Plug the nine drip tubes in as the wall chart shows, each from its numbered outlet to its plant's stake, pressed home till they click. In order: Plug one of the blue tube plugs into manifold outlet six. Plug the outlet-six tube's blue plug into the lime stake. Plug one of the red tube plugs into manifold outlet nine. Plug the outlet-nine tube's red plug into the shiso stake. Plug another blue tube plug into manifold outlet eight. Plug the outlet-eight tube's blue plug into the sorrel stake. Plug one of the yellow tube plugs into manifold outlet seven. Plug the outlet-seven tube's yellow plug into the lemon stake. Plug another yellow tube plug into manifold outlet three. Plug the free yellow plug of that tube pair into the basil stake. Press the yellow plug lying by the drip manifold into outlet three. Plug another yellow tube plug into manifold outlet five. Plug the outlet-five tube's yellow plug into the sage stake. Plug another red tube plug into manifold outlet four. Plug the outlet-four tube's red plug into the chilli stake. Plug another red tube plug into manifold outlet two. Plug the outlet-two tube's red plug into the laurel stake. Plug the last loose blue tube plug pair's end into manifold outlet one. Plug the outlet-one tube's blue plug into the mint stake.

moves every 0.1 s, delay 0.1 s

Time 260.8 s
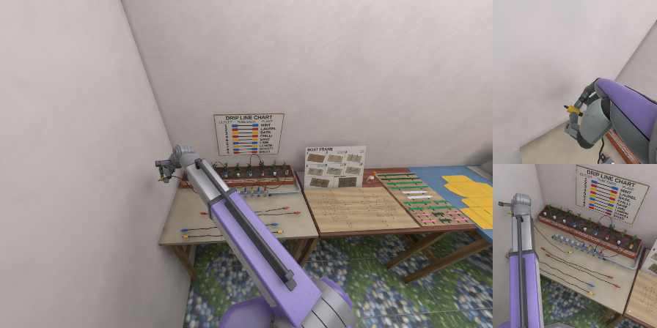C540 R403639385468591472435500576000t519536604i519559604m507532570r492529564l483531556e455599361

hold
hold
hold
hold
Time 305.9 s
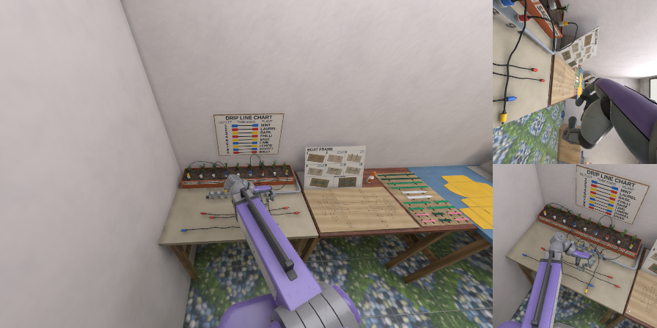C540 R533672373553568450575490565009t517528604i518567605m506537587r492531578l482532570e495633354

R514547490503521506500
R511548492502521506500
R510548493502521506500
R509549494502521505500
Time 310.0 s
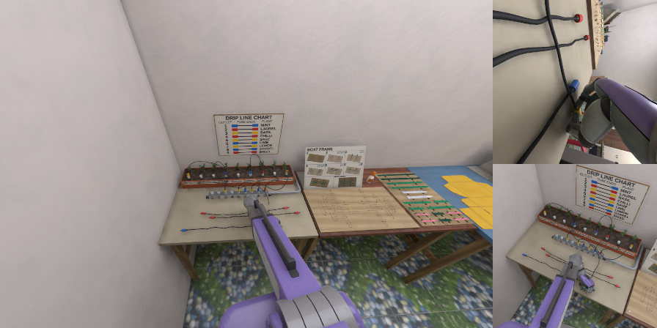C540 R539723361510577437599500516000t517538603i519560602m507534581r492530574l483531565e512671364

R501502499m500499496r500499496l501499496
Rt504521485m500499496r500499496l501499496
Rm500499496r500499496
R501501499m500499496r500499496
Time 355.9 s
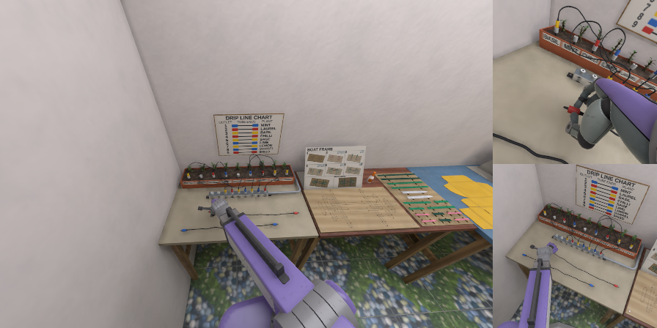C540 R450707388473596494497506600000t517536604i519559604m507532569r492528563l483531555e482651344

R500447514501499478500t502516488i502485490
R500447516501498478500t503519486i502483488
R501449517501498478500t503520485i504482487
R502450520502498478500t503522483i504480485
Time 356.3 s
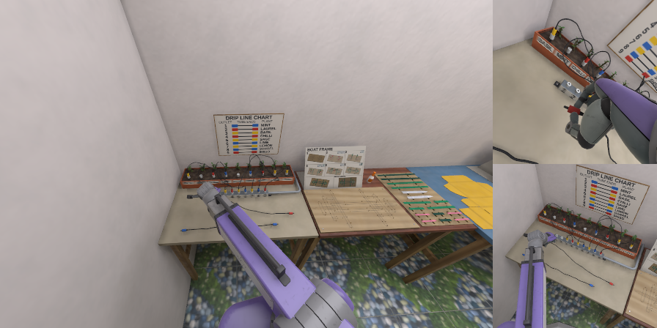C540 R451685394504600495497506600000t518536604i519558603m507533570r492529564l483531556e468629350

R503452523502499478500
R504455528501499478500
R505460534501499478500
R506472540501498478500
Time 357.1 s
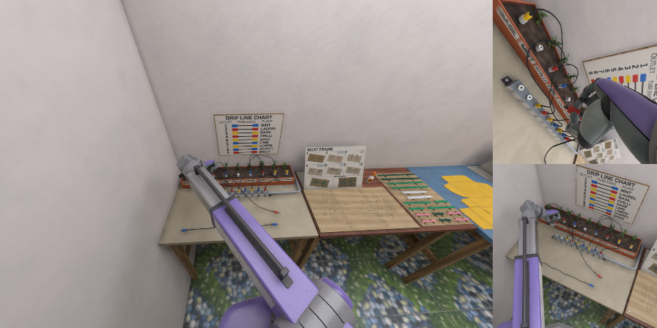C540 R456663418555584498496505600000t518537605i519558603m507533570r492529564l483531556e449618372

R502553517502498478500
R501555510502498478500
R500556506502498478500
R500553502501498480500
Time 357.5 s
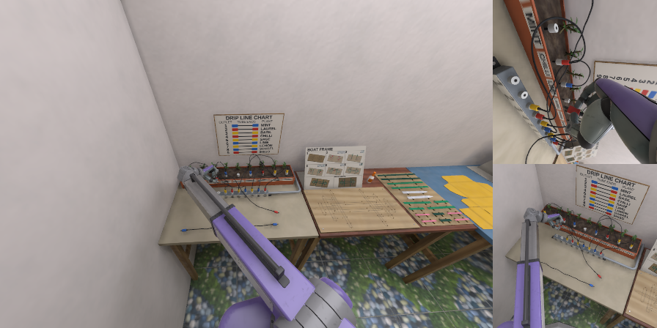C540 R458681426577564501495504600000t518537605i519558603m507533570r492529564l483531556e439642379

R500547501501499483500t503521484i503483488
R501538500501499487500t504523481i504482486
R500529500
R500518499t503524482i504479484
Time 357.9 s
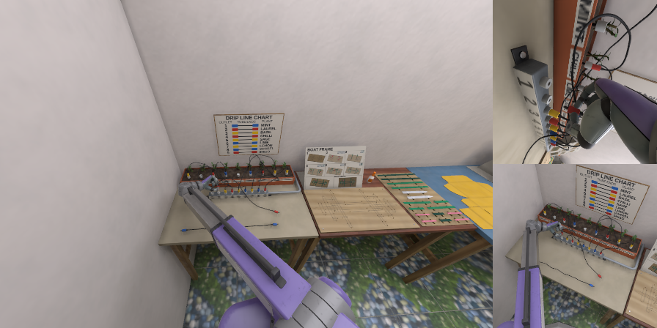C540 R458701428591542503495504600000t518537605i519558603m507533570r492529564l483531556e432669380

R501508499500500500500t502522484i504481485
Rt502518488i504484489m500499499l500499500
Rt502514491i502488493r500500498l500500499
Rt502512492i502489494l500500501
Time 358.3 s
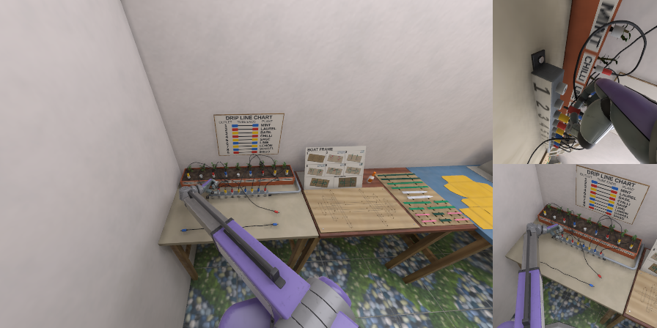C540 R458705427591541503495504600000t517537605i519558603m507533570r492529564l483531555e432672380

R501499499
R499499498502500501500
R498499498504500501500
R499500498504500500500
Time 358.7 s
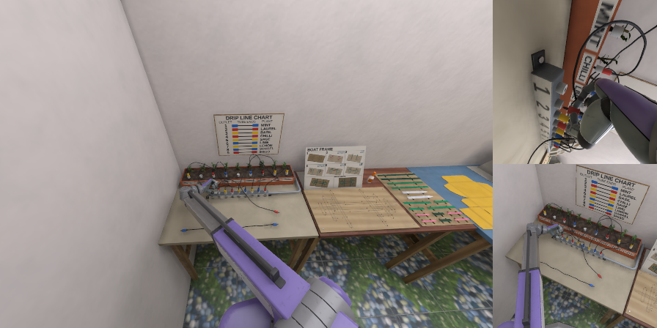C540 R458705427591542503495503600000t517536605i521558604m507532569r492529563l483531555e432672380

R500503499
R501505499
R501506499
hold
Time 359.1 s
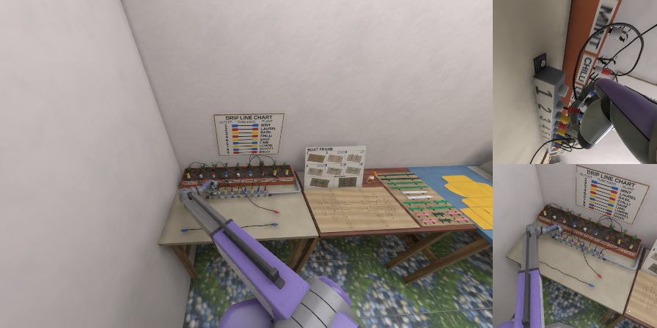C540 R457706427591542505495500600000t517536605i521558604m507532569r492529563l483531556e431674379

Rt502515491i501487491m500501501r499500500
Rt503517489i502485490
Rt503519487i502483488
Rt504521485i504482486l501500501
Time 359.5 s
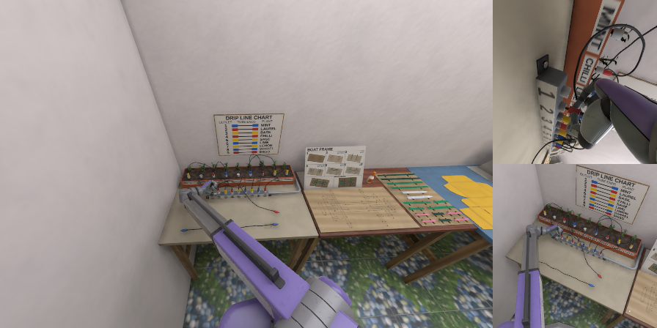C540 R457707427591542505495500600000t517536605i519558603m507532570r492529564l483531556e431674379

Rt504523483i505480485
R502502500t505524482i505480484
R502504500
R502506499t505524482
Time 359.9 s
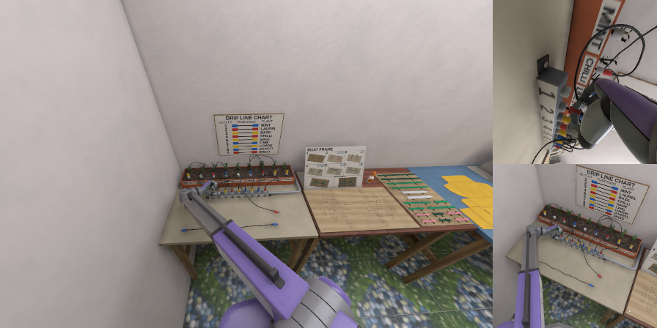C540 R457707427591542505495500600000t516536605i519557603m507533570r492529564l483531556e431674379

R502507499
R503509499
R503510500
R503509500
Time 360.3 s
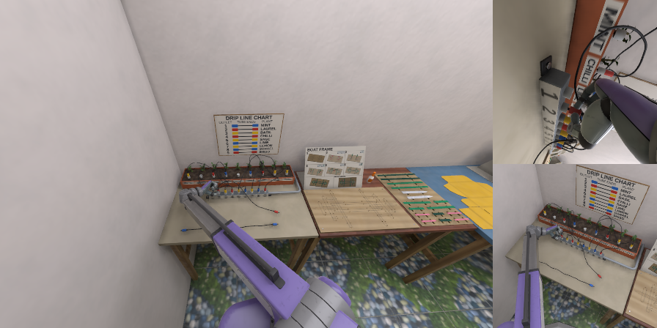C540 R456707429591542505494499600000t515537604i519557603m507533570r492529564l483531556e430675381

hold
hold
R503502500
R503498500t506523483
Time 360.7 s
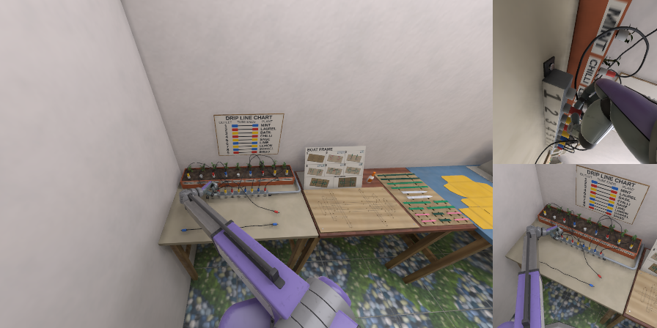C540 R456708430591542505494499600000t515537604i519557603m507533570r492529564l483531556e430675382

Rt504517489i503486491m500500503r500500502l500500502
R503498499t501502496i500500498m500502510r500501509l500500508
Rt500493499i498511502m500502511r500501508l500501509
Rt500489501i498512503m500501507l500501511
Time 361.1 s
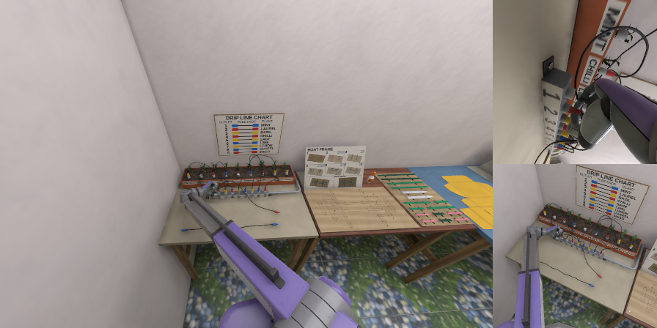C540 R458708427591542505495500600000t516536604i519559602m507533576r492529570l483531561e431676379

Rt500489500i498512503m500501503r500501503
Rt501494500i499505501m500501503r500501503
Rt501499499i500501500r499501503
Rt501501500i500498500m500501503r499501503l500501502
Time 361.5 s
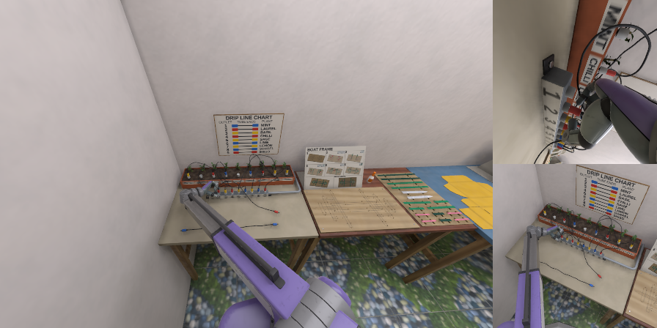C540 R458708427591542505495500600013t517525604i517571605m507535583r491531577l482532569e431676379

Rm499501503l500501502
hold
Rm500501503
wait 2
R500487498
R499474495500501501500t500501500i500499500
R500457493500503502500t500502499i501497499m500500499r500500499l501500500
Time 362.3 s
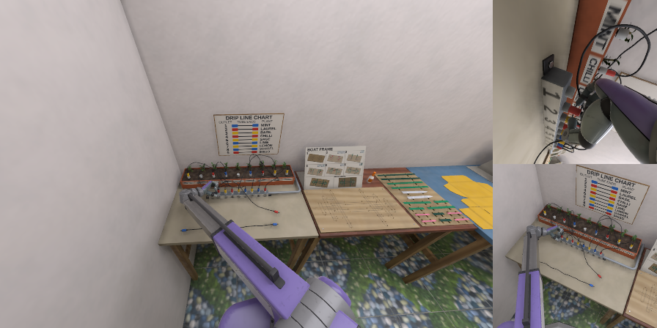C540 R458707427591542505495500600012t517526604i517569605m507536587r491531579l482532570e431675379

R505449491500505503500t500501500i500499500m499500500
R518447490501506504500
R533453487501506504500
R547465485501506504500
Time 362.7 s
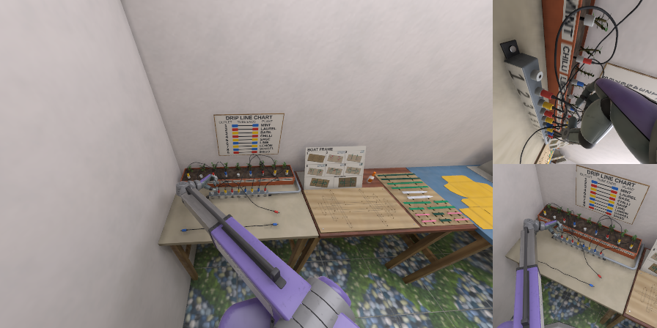C540 R461688423589546500501499600010t517527604i518568605m506536587r491531578l482532570e436654376

R555476483500507504500
R560487482500507504500
R561494482501507504500
R560501482501506503500
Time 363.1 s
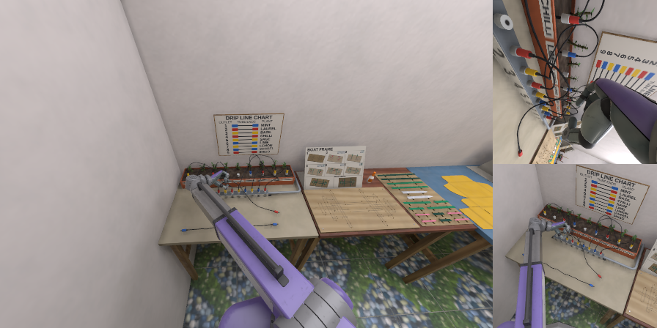C540 R479680417586550493508499600010t517527604i518568605m506536587r491531578l482532570e451647373

R560505482501506503500
R560510482500506504500
R559515483500507504500
R557520483500507504500
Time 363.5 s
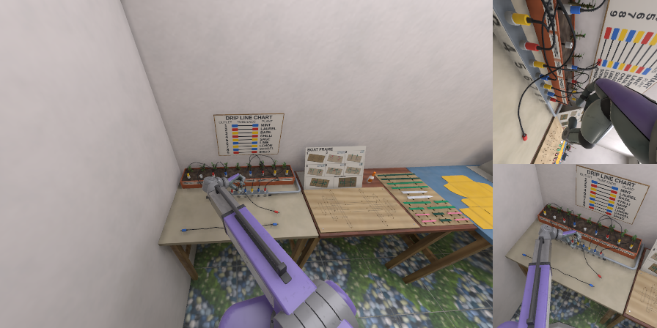C540 R502682410583555487516499599010t517527604i518568605m506536587r491531578l482532570e471646368

R555524484501506504500
R553530484501506504500
R550534485501506504500
R546537486500506504500
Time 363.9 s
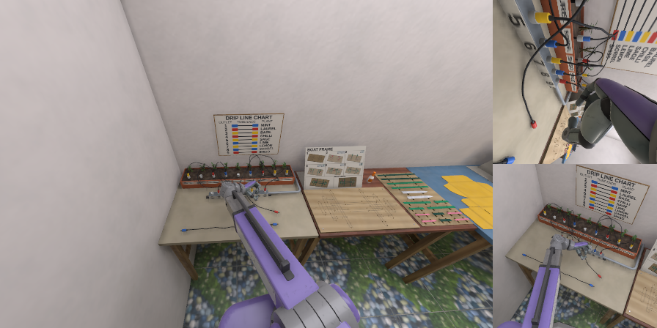C540 R523691404578559481525499597010t517527604i518568605m506536587r491531578l482532570e489652364

R542539487500506504500
R534537489500505503500
R525533492501504503500
R517527495
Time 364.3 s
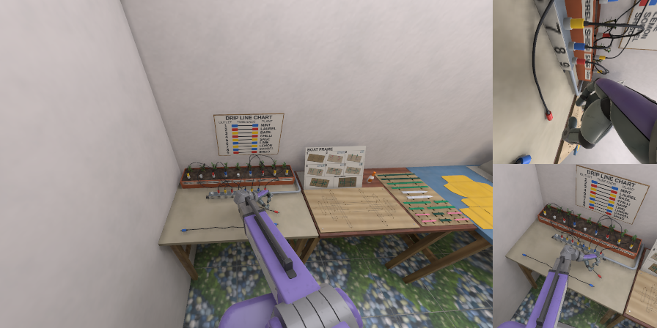C540 R539706399573563475532500595010t517527604i518568605m506536587r491531578l482532570e503663362

R511521496
R506512498
hold
hold
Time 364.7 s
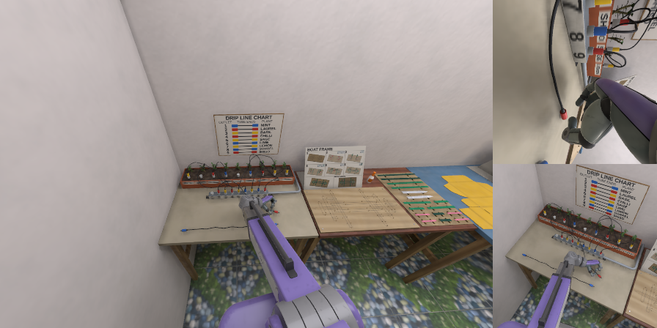C540 R543715397572564474534500594010t517527604i518568605m506536587r491531578l482532570e507670361

hold
hold
R506504497
R512509495
R514513495
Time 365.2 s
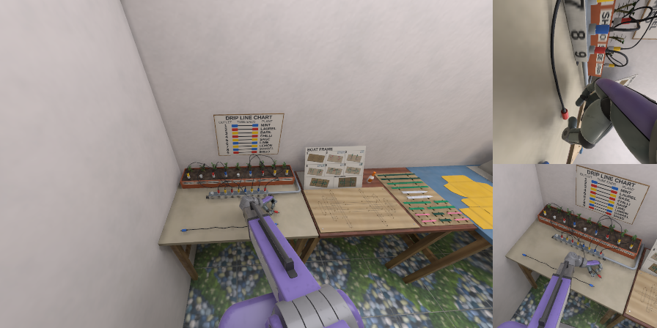C540 R545716397572564474534500594010t517527604i518568605m506536587r491531578l482532570e507670361

R512514496
R508512497
R505510498
R503506499
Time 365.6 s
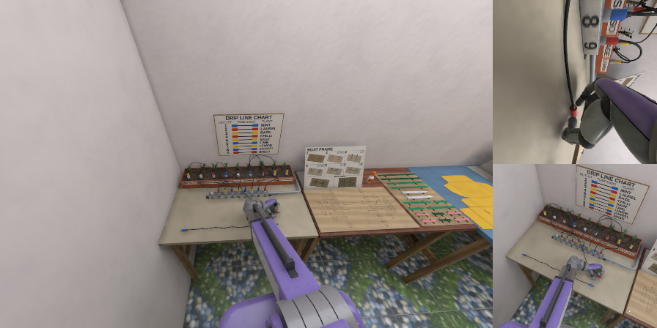C540 R549722395572564474534500594010t517527604i518568605m506536587r491531578l482532570e511674360

hold
Rt500501500i500498500
Rt501504500i501496500
hold
R501502499t501504500i501496500
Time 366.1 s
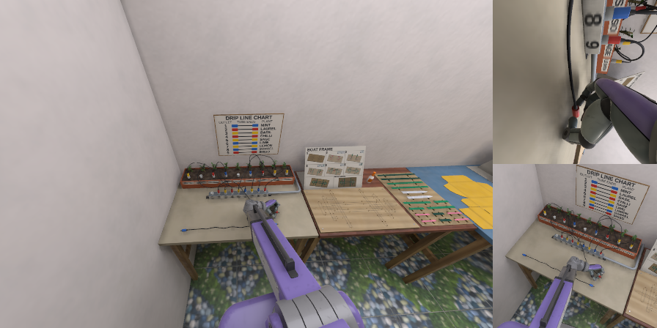C540 R548721398572565474534500594008t517528604i518567605m506536587r491531578l482532570e511674362

Ri500495499
hold
Rt500502500i501495499
Rt500502500
Rt500502500
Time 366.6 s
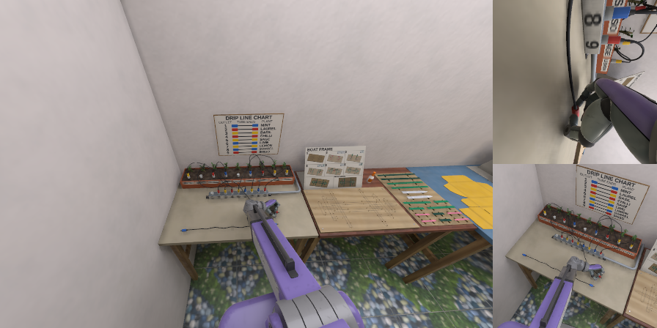C540 R549722396572565474534500594003t517533604i518566605m506536587r491531578l482532570e511675360

Rt501502500
Ri501495499
Rt500502500
Rt500502500
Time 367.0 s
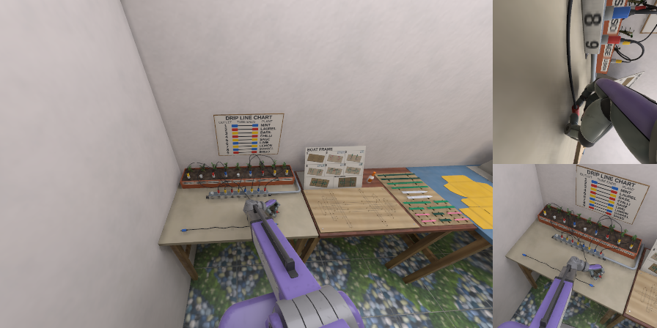C540 R549722396572565474534500594000t517535604i518565605m506536587r491531578l482532570e511675360

Ri501495499
Rt500502500
hold
hold
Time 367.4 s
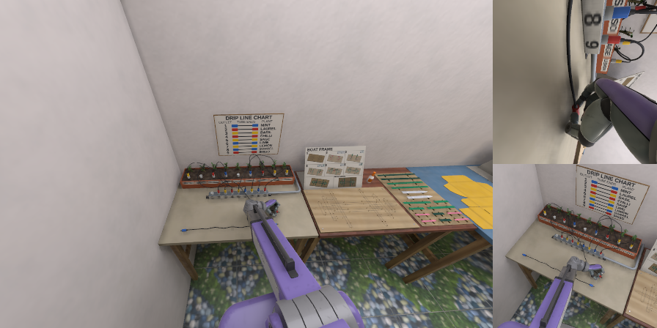C540 R549722396572565474534499594000t517537604i518564605m506536587r491531578l482532570e511675360

Rt501501498i501496498
Rt502510494i503487493m501499496r500499496l501500498
Rt503518488i505480486m501498496l501499496
Rt503519487i505479485m501498496r500499496l502499496
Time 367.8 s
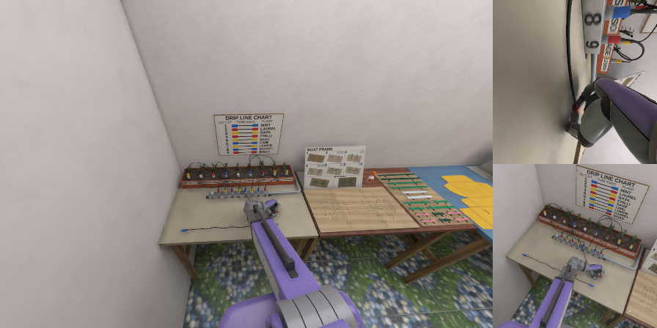C540 R549722396572565474534500594000t518538603i519562603m506535585r491531577l482532569e511675360

Rt503520486i504480487m500498496r500499496l502500496
Rm500498496r500499496l502500496
Rm500499496r500499496l501499496
Rm500499496r500499496l500499496
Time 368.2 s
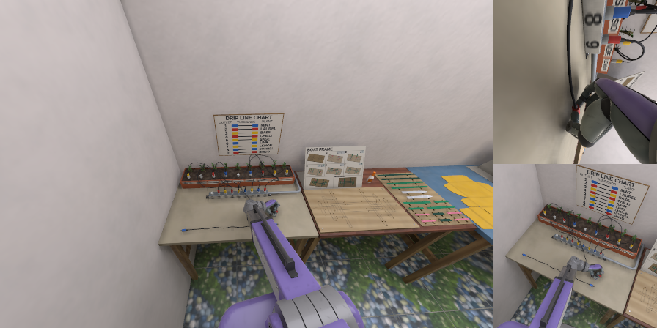C540 R548721398572565474534500594000t517539603i519561603m507533580r491530572l483531563e511674362

Rm500499496r500499496l500499496
R501500499m500499496r500499496
R500496500m500499496r500499496l501501498
R500492500m500500496r500500496
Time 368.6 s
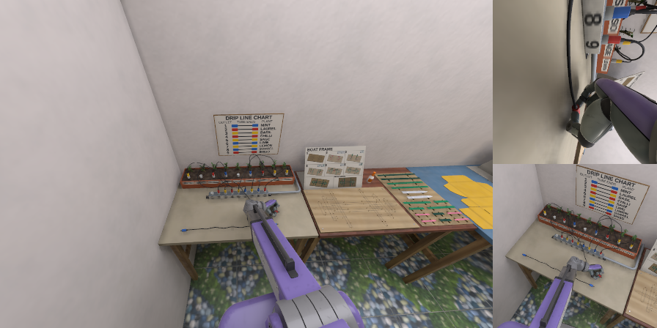C540 R549722395572565474534500594000t517539603i519561603m507532575r492528568l483530559e511675360

R499487501t503518486i504482488r500500496l500501499
R498484502500501501500t502514490i502486492m500500497r500500496l500500498
R497480504502501503500t502510493i502490495m500500496r500500496l500500498
R495474506503502506500t501508494i500492496m500500498l500500499
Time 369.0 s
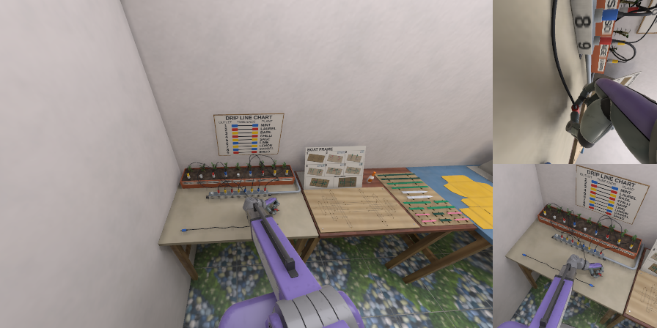C540 R548717396571565474535500594000t518539603i522561604m507532571r492528565l483531556e511672360

R493468507505503509500l500500501
R490460511506504512500
R487453514508505515500
R484448518508505517500
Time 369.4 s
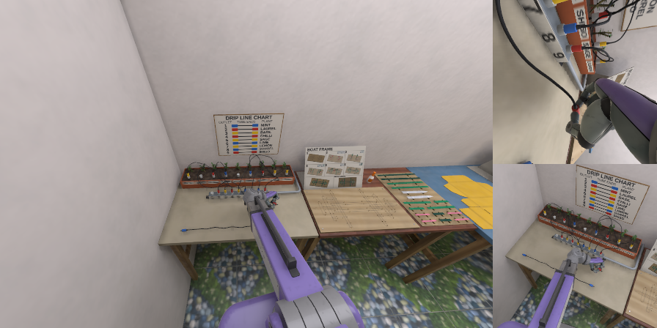C540 R544705400561575476539499592000t517538603i519561604m507532569r492528563l483531555e511659361

R481448520509505518500t502512493i502490494m500501501r500501499l501500502
R479449522509505518500t502514492i502487493
R477450524510506519500t503516490i503485491
R475452526510506519500t503518488i503484490
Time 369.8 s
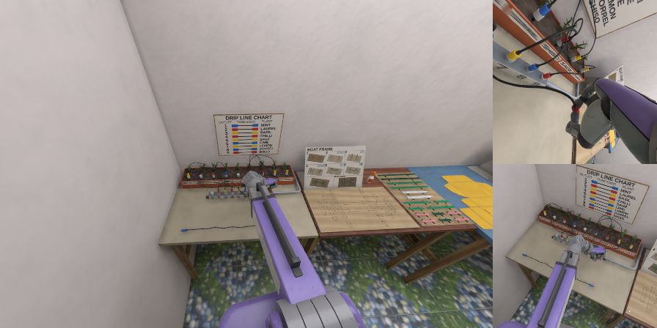C540 R536685408539590482545498589000t517538603i519561603m507533570r492529564l483531556e512638365

R473456529510505519500t504520486i504482488
R470461531509505518500t504521485i504482487
R468466532509505518500t504523484i504480486
R465471535509505519500
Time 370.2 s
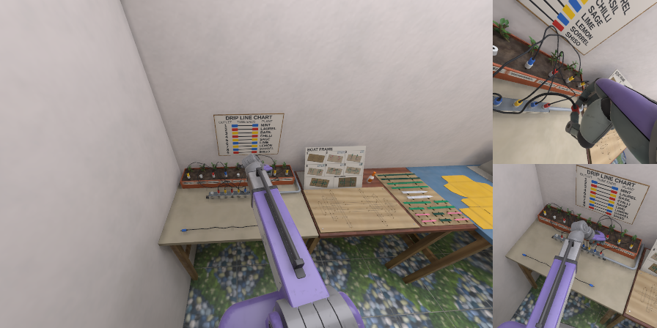C540 R522667421512599493553500585000t518538603i519560603m507533570r492529564l483531556e510618375

R464477536510505519500
R461483539510506519500
R461491539510506518500
R460500540510505519500
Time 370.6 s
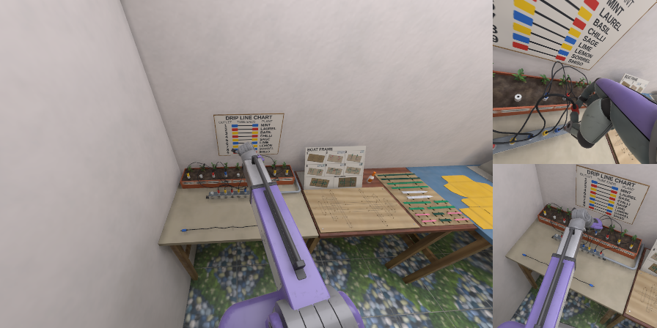C540 R506660437487599505559503581000t518538604i519560604m507533570r492529564l483531556e505612385

R461509538510505519500
R463520536510505519500
R467532532510505519500
R474543525510505519500
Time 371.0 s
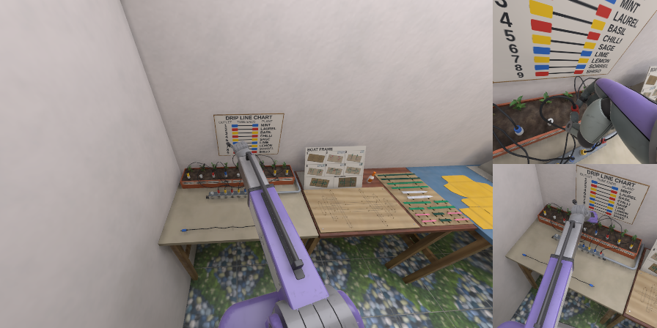C540 R492665450467593517563508578000t518538604i519560604m507533570r492529564l483531556e501616392

R483551517510506519500
R491552509509505517500
R497547503508504514500t503523482i504481487
R500538500506503510500
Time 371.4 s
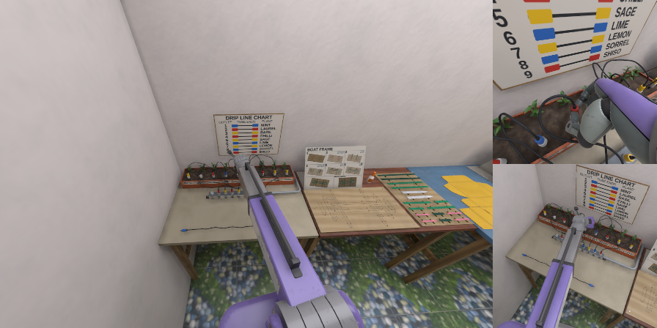C540 R484685457447579531565514574000t518538604i519560604m507533570r492529564l483531556e501640394

R501530498503502506500t503522483i505479484
R501520498
Rt503519487i504482488m500500499l501500500
R501502499t502515491i503486492m500499498r500499498l500500499
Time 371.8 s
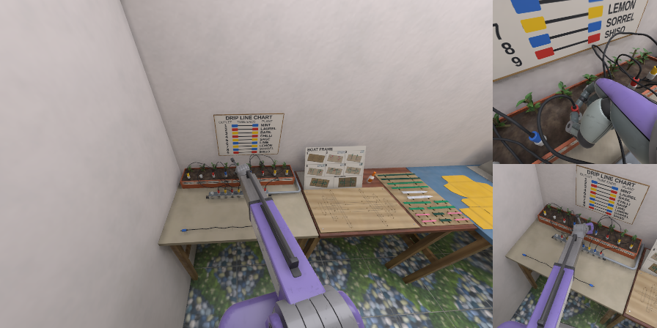C540 R484693457443575534566516573000t518538604i519560604m507533570r492529564l483531556e502648393

Rt501511494i502490495m500499499
Rr500500499
Rt501511493l501500501
hold
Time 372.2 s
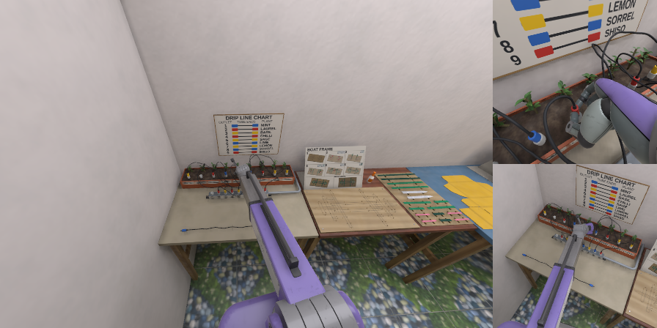C540 R484694457444575534566516573000t517538604i519560604m507532569r492528563l483531555e502649393

hold
hold
R503500499504500500500
R505501499506500500500
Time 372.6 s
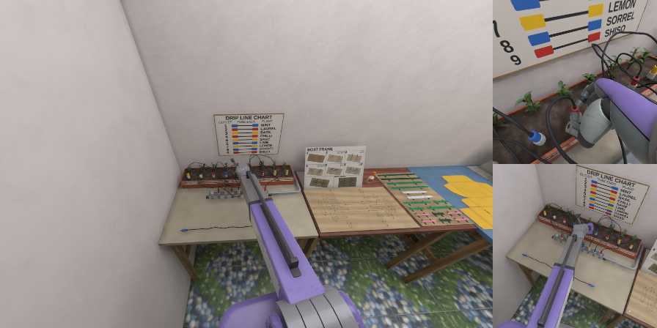C540 R484694457444575534566516574000t517538604i519560604m507532569r492529563l483531555e502649393

R504502499506500500500
R502503500
R501505500
R500506500
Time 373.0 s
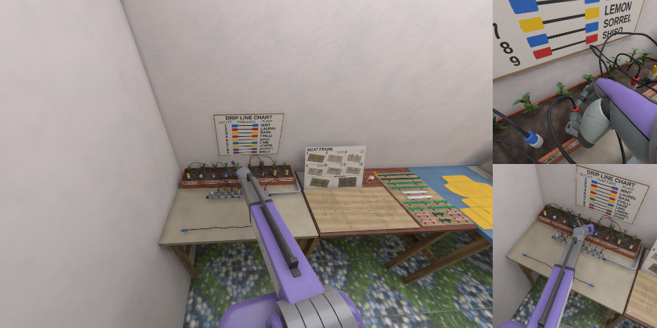C540 R485695458444573539566511574000t517537604i519560604m507532569r492529563l483531555e503652391

R500506500
R500507500t502514492i503488492m500501501l500500502
R500508500t502516490i503486491
R500508501t502518488i500484489
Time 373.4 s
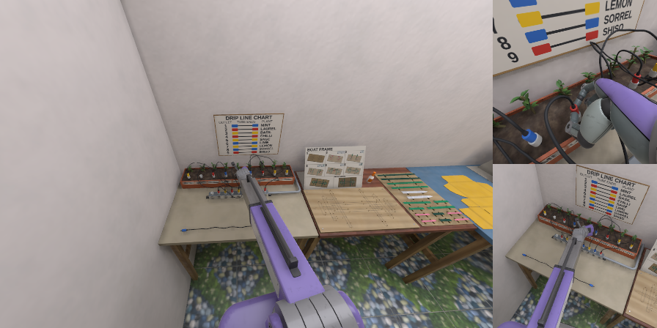C540 R484696460444573539566511575000t518537603i525559603m507532570r492529563l483531556e502653394

R501508501t503520487i498484489l501500501
R501510501t503522485i502482487
Rt503524484i503481487
hold
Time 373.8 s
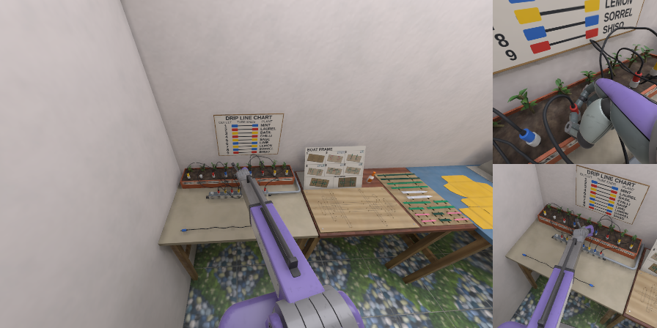C540 R484697461444573539566511575000t518537604i520559602m507533570r492529563l483531556e502654395

Rt503524483
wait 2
R500502500
R500499500
R500498500t501517489i502487492m500500503r499500503l501500503
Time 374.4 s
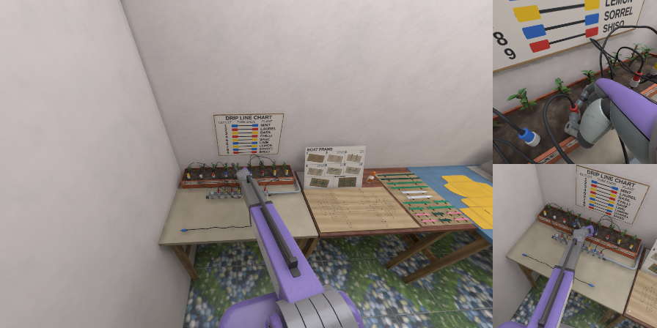C540 R484697460444573539566511575000t518537604i519559602m507533570r492529563l483531556e502654394

Rt500503497i500500499m500502510r499501506l500500505
Rt499493498i498510502m499502513r499502512l499501512
Rt498489500i498511503m499502509l500501508
Rt499489501i497510503m500501503r500502506l500501504
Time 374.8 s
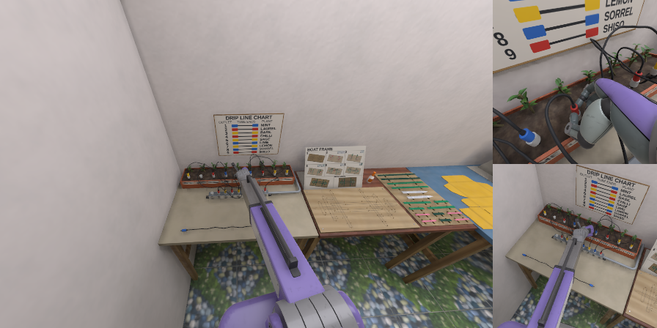C540 R485698458444573539566511574001t517533603i519564603m506534581r492530573l482531565e503655392

Rt500494501i499504501m500501503r500501503l500501502
Rt501499500i499500500m500501503l500501504
Ri500499500m500501503
Rm500501503l500500503
Rm500501502
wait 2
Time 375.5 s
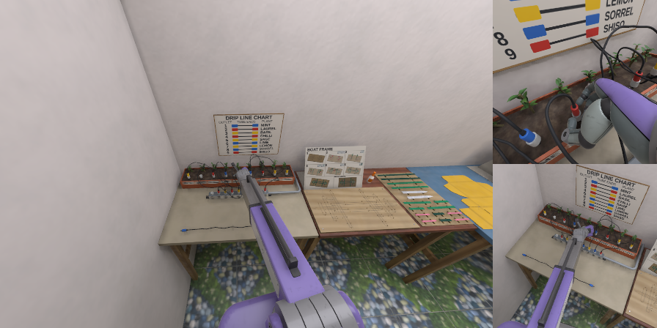C540 R485698458444573539566511574012t518526604i517570605m506536587r492531578l482532570e503655392

R501488495500499500500
R502475490500498499500t500501500i500498500
R502460485500495498500t500503499i501496498m500500499r500500499l501500500
R499452481500493497500t500501500i500499500m499500500l500501500
R491449474500491496500t500503499i501497499m500500499l500501500
